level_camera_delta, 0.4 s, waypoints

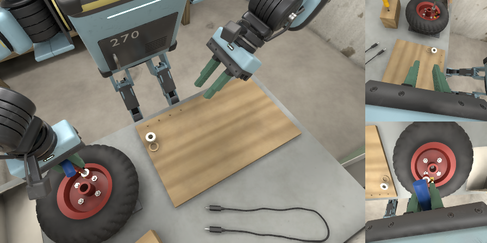R -258 443 139, 0 100 0, -79 0 -61, 17. L 38 387 306, -59 74 -33, -49 0 87, 30. Base. Camera 620, -3 87 49, 100 3 0

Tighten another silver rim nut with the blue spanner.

R495498481499404500483 L500500500
